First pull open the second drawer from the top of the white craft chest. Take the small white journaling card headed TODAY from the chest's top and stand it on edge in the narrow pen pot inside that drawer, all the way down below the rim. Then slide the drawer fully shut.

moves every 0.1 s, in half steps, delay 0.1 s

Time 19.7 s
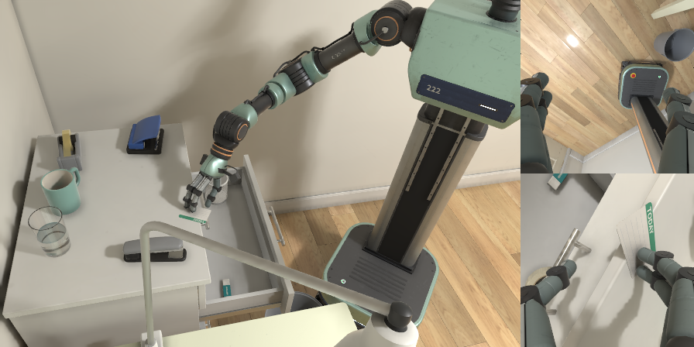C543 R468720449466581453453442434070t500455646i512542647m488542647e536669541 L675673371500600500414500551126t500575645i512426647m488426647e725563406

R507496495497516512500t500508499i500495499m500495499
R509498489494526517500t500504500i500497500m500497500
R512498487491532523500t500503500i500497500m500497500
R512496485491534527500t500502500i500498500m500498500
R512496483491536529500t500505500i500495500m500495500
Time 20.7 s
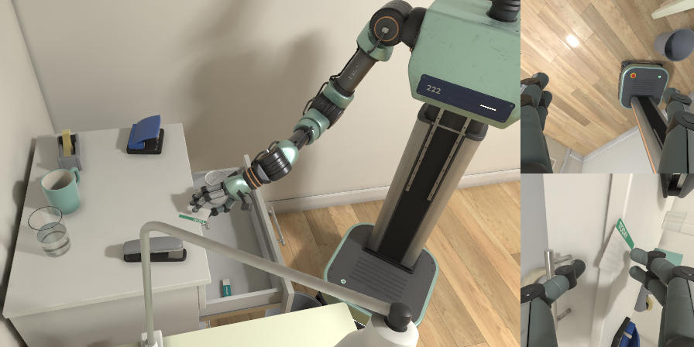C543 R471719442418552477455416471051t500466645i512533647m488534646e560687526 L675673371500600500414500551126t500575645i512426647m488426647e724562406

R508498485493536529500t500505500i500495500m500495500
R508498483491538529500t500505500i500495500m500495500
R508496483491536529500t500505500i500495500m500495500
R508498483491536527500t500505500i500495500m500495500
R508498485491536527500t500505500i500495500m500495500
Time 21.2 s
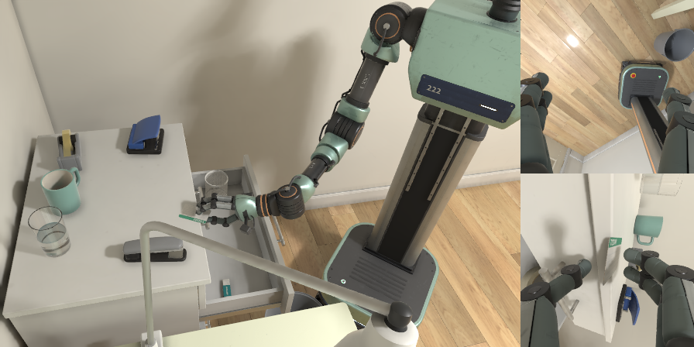C543 R474719438404525508474404493034t500474645i512525647m488526647e572688499 L675673371500600500414500551126t500575645i512426647m488426647e725563406

R506496487491532525500t500505500i500495500m500495500
R506496487493528523500t500505500i500495500m500495500
R503498492494522515500t500505500i500495500m500495500
R502498496497514510500t500505500i500495500m500495500
R502498500497508506500t500505500i500495500m500495500
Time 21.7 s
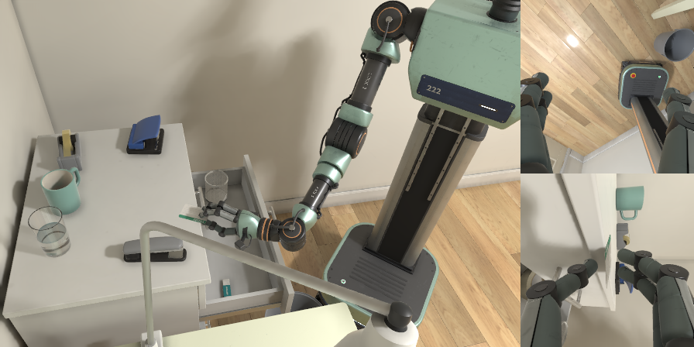C543 R475718434405509529491400502020t500482645i512518647m488519647e567678480 L675673371500600500414500551126t500575645i512426647m488426647e725563406

Rt500505500i500495500m500495500
Rt500505500i500495500m500495500
Rt500505500i500495500m500495500
Rt500505500i500495500m500495500
Rt500505500i500495500m500495500
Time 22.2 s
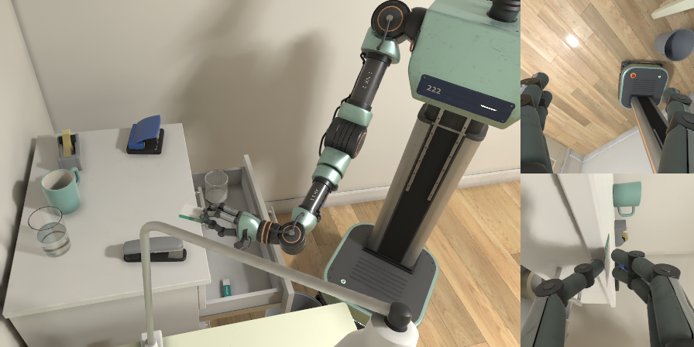C543 R475718434405508530492400503005t500489645i512511647m488512647e566677478 L675673371500600500414500551126t500575645i512426647m488426647e725563406

Rt500505500i500495500m500495500
Rt500504500i500495500m500495500
Rt500501500i500499500m500499500
Rt500504498i500497498m500497498
Rt500507496i500495497m500495497
Rt500508496i500494497m500494497
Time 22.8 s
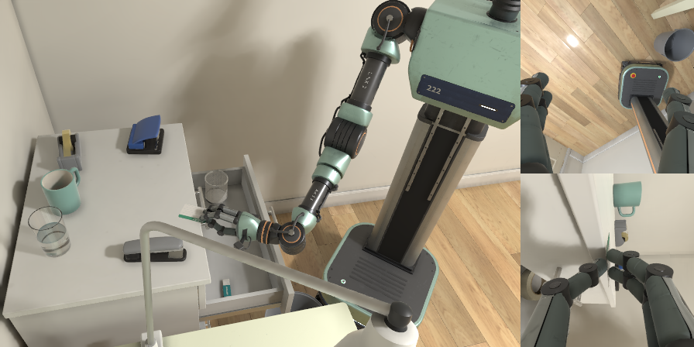C543 R475718434405508530492400503000t500493646i512507647m488508647e566677478 L675673371500600500414500551126t500575645i512426647m488426647e725563406

hold
Ri500494498m500494498
R502498504
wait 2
R502498504
R505494509500498500500
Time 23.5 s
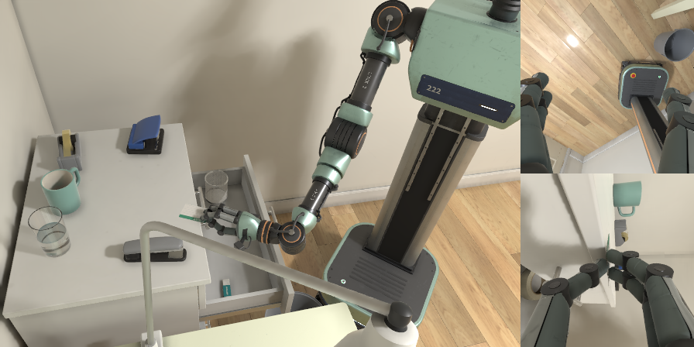C543 R475718435405508530492400503000t500494645i512507646m488507646e566678479 L675673371500600500414500551126t500575645i512426647m488426647e725563406

R510488515500494500500
R519478524500490500500
R526472535500490500500
R529476548499496494500
R528484556496504485500
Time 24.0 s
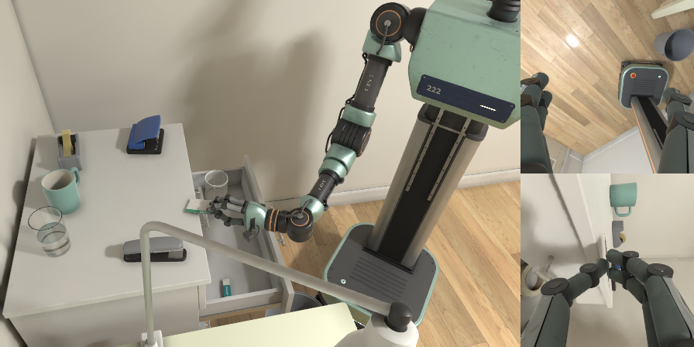C543 R480714442404511524490401503000t500494645i512507646m488507646e576688494 L675673371500600500414500551126t500575645i512426647m488426647e725563406

R528492570491512477500
R529496582487516470500
R530500592486518466500
R525504595484520462500
R515510594482520462500
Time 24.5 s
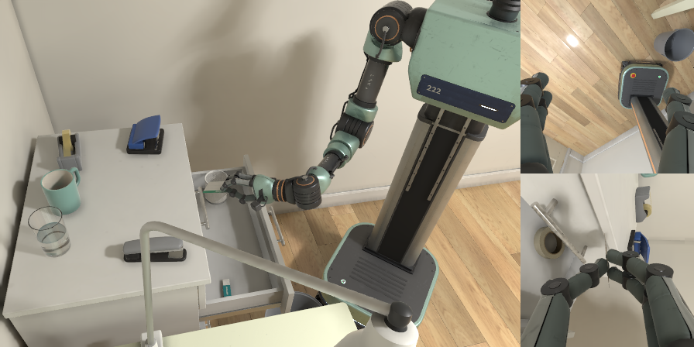C543 R489714464415540534463409517000t500494645i512507646m488507646e579692513 L675673371500600500414500551126t500575645i512426647m488426647e725563406

R506516589480520463500
R494524586478520463500
R485530581476520463500
R477534578476520463500
R473536573476518465500
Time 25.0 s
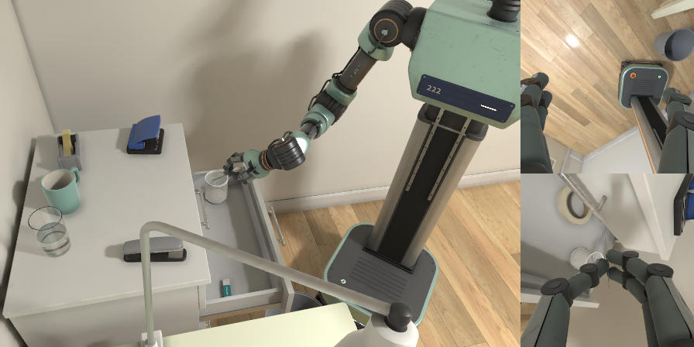C543 R487722486440572535441431542000t500494645i512507646m488507646e558685537 L675673371500600500414500551126t500575645i512426647m488426647e725563406

R473536573474518465500
R475536574474518465500
R473538575474518465500
R473540573474520465500
R476536570476518467500
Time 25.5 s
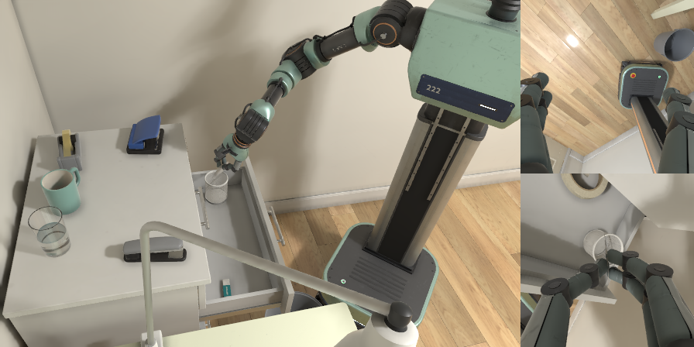C543 R480733506472593523434464566000t500494645i512507646m488507646e535657559 L675672371500600500414500551126t500575645i512426647m488426647e725563406

R479528558477516471500
R485520545482512478500
R491512527489506487500
R498506516495502493500
R501500506
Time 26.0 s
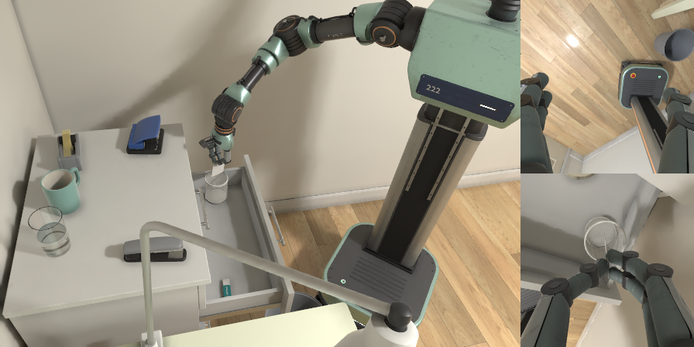C543 R476739516490599512436484575000t500494645i512507646m488507646e530646563 L675672371500600500414500551126t500575645i512426647m488426647e724562406

hold
hold
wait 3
R502498498
hold
hold
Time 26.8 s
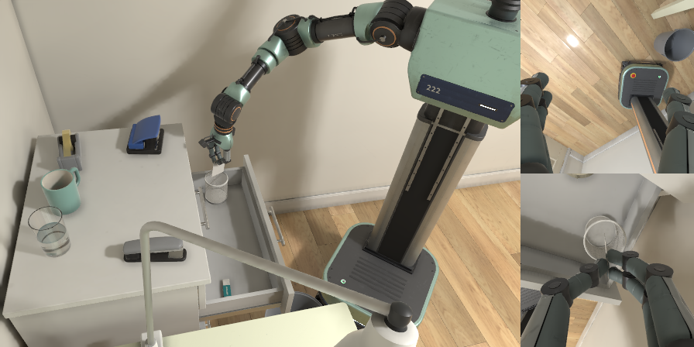C543 R476739516490599512436484575000t500494645i512507646m488507646e530646563 L675673371500600500414500551126t500575645i512426647m488426647e724562406

hold
R502508502m500495498
R502520500t500505498i500496498m500497498
R500534498t500504499i500497499m500498499
R500544496t500503499i500498499
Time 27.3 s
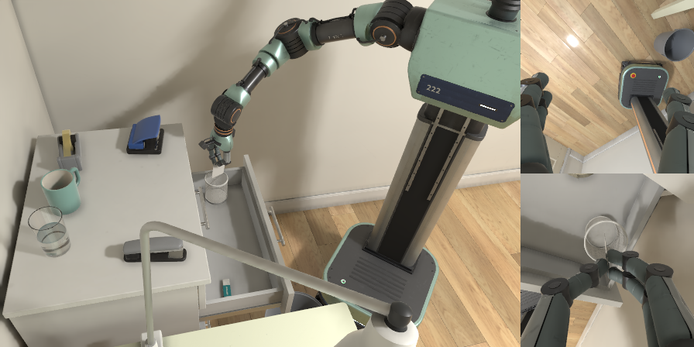C543 R476741516490599512436484575000t500494645i512507646m488507646e531649562 L675673371500600500414500551126t500575645i512426647m488426647e724563406

R502544496t500502499
R504538496i500498499m500498499
R505536494
R507536495t500502499i500498499
R504530496m500499500
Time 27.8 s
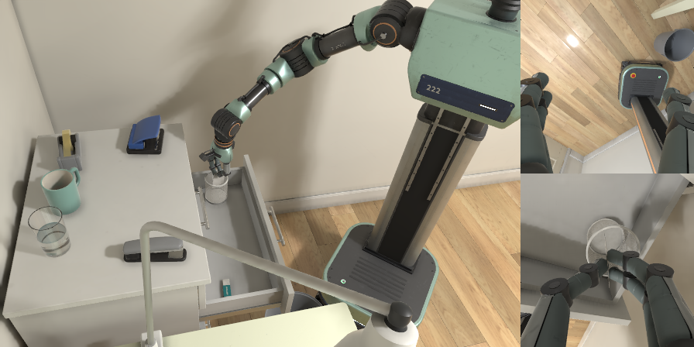C543 R477754514490599512436484575000t500493645i512507647m488508646e538664554 L675673371500600500414500551126t500575645i512426647m488426647e724563406

R504524496
R504516498i500499500
R502508500t500501499
R502502500
R502500500t500501500
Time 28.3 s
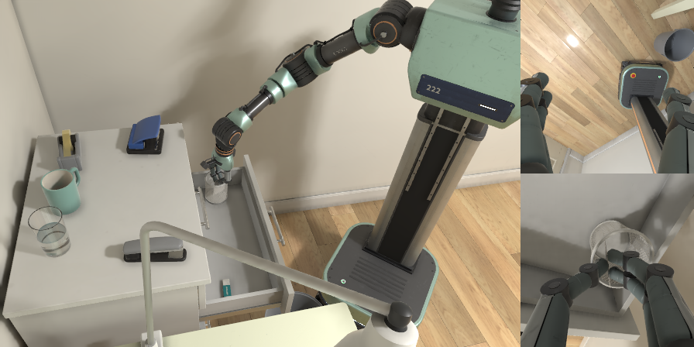C543 R477759514490599512436484575000t500493645i512508647m488508647e540667552 L675673371500600500414500551126t500575645i512426647m488426647e724563406

Rt500501500i500499500m500499500
R500496502t500499500i500501500m500501500
R500492504t500498500i500502500m500503500
R497490506t500497500i500504500m500504500
R497484506t500496500i500505500m500505500
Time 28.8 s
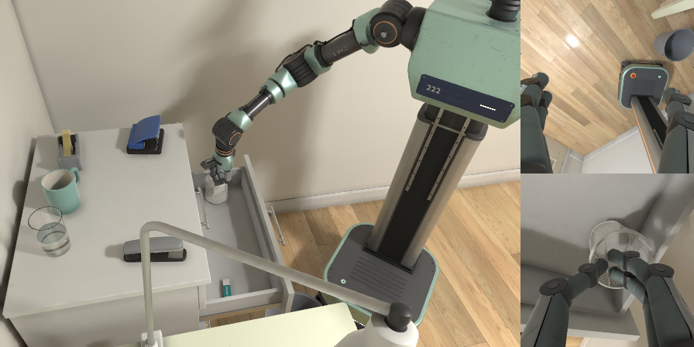C543 R477758514490599512436484575001t500491645i512509647m488510647e539667552 L675673371500600500414500551126t500575645i512426647m488426647e724563406

R500474504t500494500i500505500m500504500
R502464500
R504456498
R507454495
R507456495
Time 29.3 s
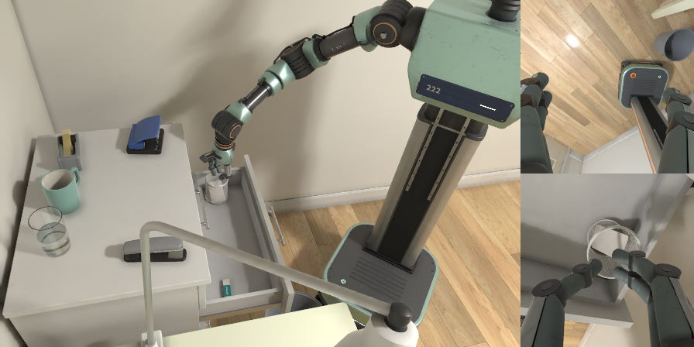C543 R477751514490599512436484575012t500485645i512514647m488514647e537662556 L675673371500600500414500551126t500575645i512426647m488426647e724562406

R506466497
R506474497
R504484498
hold
hold
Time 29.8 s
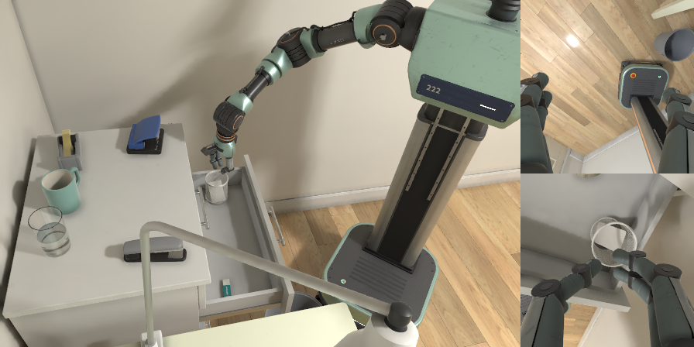C543 R478743513490599512436484575012t500485645i512514647m488514647e533654560 L675673371500600500414500551126t500575645i512426647m488426647e724562406

hold
Rt500491500i500508500m500509500
Rt500483500i500517500m500517500
Rt500476500i500524500m500524500
Rt500473500i500527500m500527500
Rt500473500i500528500m500528500
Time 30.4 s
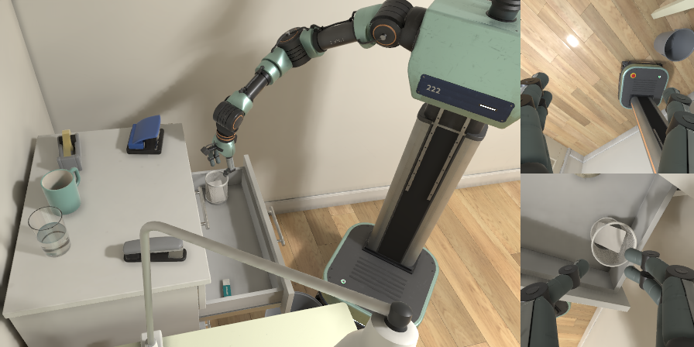C543 R478743513490599512436484575057t500462646i512536647m488536647e533655560 L675673371500600500414500551126t500575645i512426647m488426647e724562406

Rt500472499i500529499m500529499
Rt500472499i500526499m500528499
Rt500482501i500521499m500517500
Rm500512499
Rt500495500
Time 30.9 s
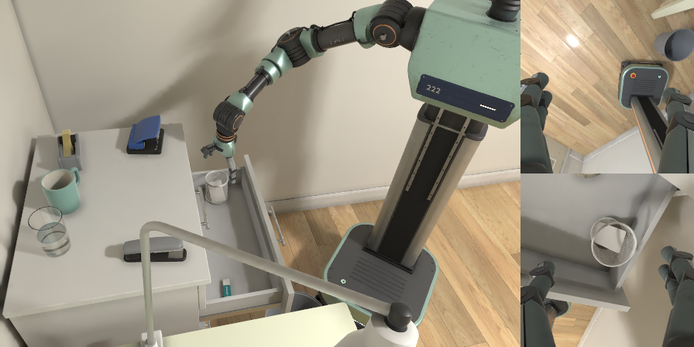C543 R478743513490599512436484575126t500427646i512573647m488572647e533655560 L675673371500600500414500551126t500575645i512426647m488426647e724562406

Rt500497499
R500500504500504500500t500499499
R497502512500508500500
R493506525500514500500
R489510541498524500500
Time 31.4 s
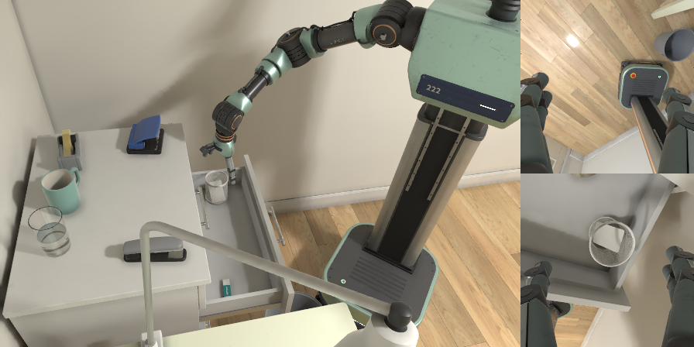C543 R477744515491599513440484579126t500425646i512574647m488574646e533654560 L675673371500600500414500551126t500575645i512426647m488426647e724562406

R486516551498532500500
R484518555500534500500
R482520554500534500500
R482524552500534502500
R487532543500528502500
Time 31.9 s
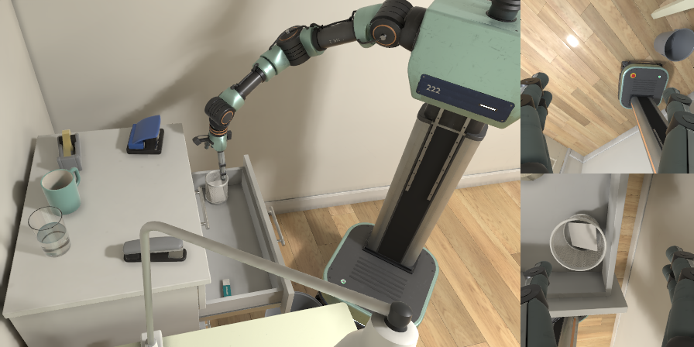C543 R472750529495599514467485593126t500425646i512574647m488574646e533654560 L675672371500600500414500551126t500575645i512426647m488426647e724563406

R493542523498518500500
R499548506498508500500
R502552498
R505552494
R505548493
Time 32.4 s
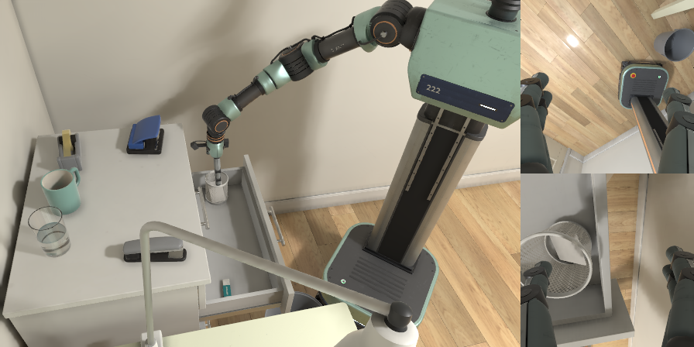C543 R472764532497599513476486596126t500425646i512574647m488574646e537665551 L675673371500600500414500551126t500575645i512426647m488426647e724562406

R505542494
R502530496498500500500
R502524498
R502518498
R502516498
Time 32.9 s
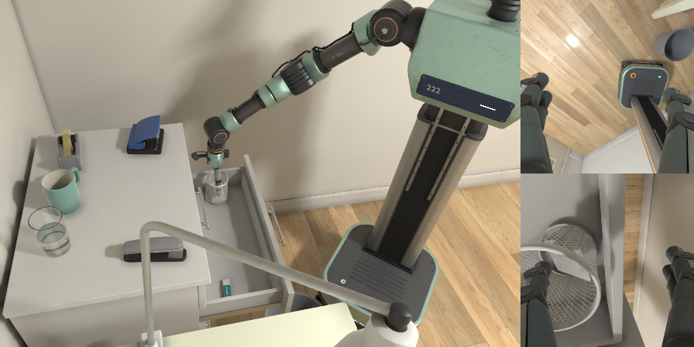C543 R472772530497599512475487596126t500425646i512574647m488574646e537669543 L675673371500600500414500551126t500575645i512426647m488426647e724563406

R502516498
R502516498
R502516498
R502514498
R502508498
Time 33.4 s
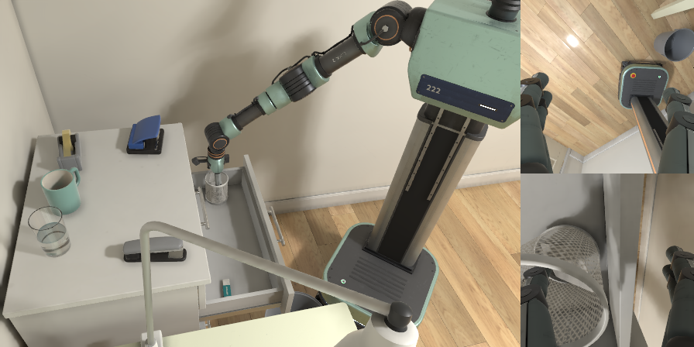C543 R472778530497599512476487596126t500425646i512574647m488574646e536671535 L675673371500600500414500551126t500575645i512426647m488426647e724563406

R502502500
R502500500
hold
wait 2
R500498502t500499500
R500496504502500502500
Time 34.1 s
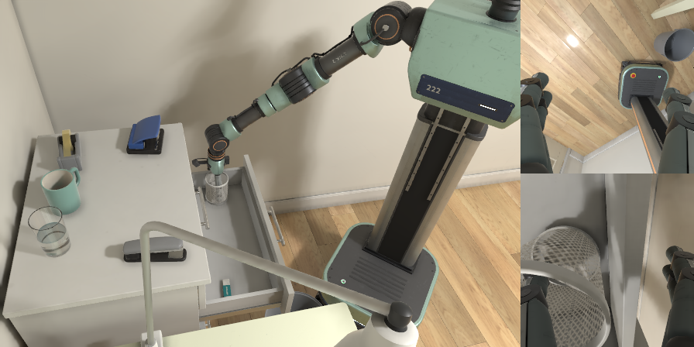C543 R472778529497599512475487596126t500425646i512574647m488574646e536671534 L675673371500600500414500551126t500575645i512426647m488426647e724563406

R499494506
R499494510504500500500
R499494510t500501500
R499494508502500500500
R499494508502500500500
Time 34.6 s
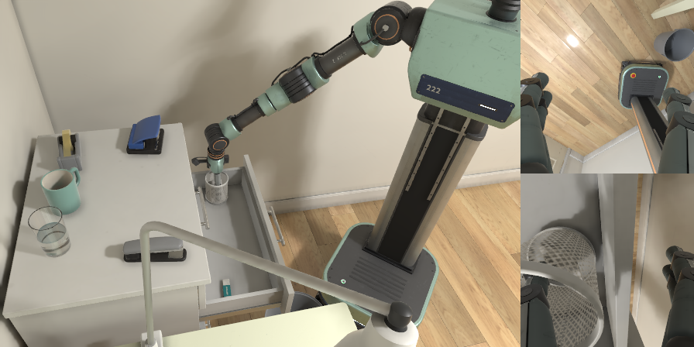C543 R472777531496599515476485596126t500425646i512574647m488574646e536671535 L675673371500600500414500551126t500575645i512426647m488426647e724563406

R499494506502500500500
hold
hold
hold
R502496504502500502500
R499494506504500502500
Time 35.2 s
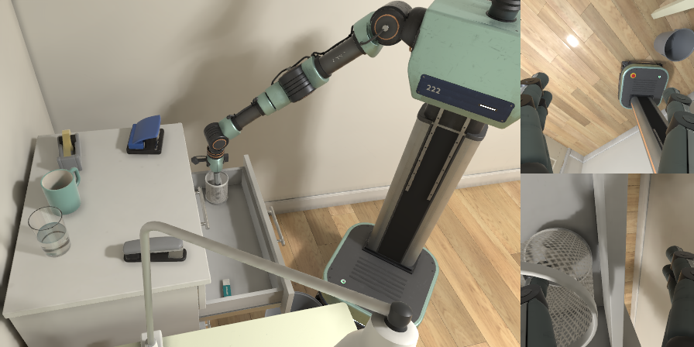C543 R471777532496599516476484596126t500425646i512574647m488574646e536671535 L675673371500600500414500551126t500575645i512426647m488426647e724563406

R499492508504500500500
R497490510504500500500
R497490512506500503500
R497490512506500503500
R497490510506500501500
